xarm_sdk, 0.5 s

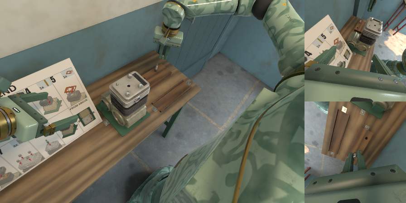R 504 -285 954, 0 0 -100, 80 60 0, 12. L 489 184 1023, 15 -80 -58, -98 -19 1, 110. Base. Camera 177 209 1457, 30 -47 -83, -69 -71 15
right.set_servo_cartesian([503.7, -285.4, 954.0, 179.8, -0.1, 126.7])
right.set_gripper_position(95)
left.set_servo_cartesian([489.5, 184.5, 1022.8, 178.8, -54.2, -77.8])
left.set_gripper_position(849)
base.move(0.0, 0.0, 0.0)

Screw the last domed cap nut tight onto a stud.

right.set_servo_cartesian([496.6, -165.1, 1017.1, 179.7, 0.0, 159.2])
right.set_gripper_position(57)
left.set_servo_cartesian([489.5, 184.6, 1023.1, 178.9, -54.2, -77.9])
left.set_gripper_position(850)
base.move(0.0, 0.1, 0.0)
